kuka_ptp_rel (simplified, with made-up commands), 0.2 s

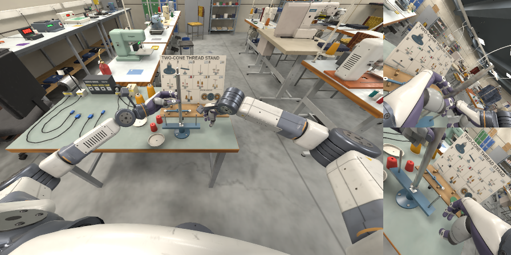R joints 73 26 -77 99 -131 71 -133, 586 -8 101, 0 0 -100, 90 43 0, 28, tips 15 25 124, 24 69 126, 6 68 125, -10 40 66, -21 39 60. L joints 27 54 -33 111 93 -14 57, 576 142 226, 15 -99 -4, -99 -15 0, 11, tips 15 -34 124, 23 -60 125, 6 -60 126, -10 -42 56, -22 -42 51. Torso joints 608. Camera 128 12 558, 66 10 -74, 15 -99 0

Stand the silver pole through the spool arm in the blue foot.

R: GRIP(27.9)
L: PTP_REL {A1 -1.68, A2 -0.90, A3 1.52, A4 -0.38, A5 3.32, A6 -0.05, A7 -4.21}
L: GRIP(0.0)
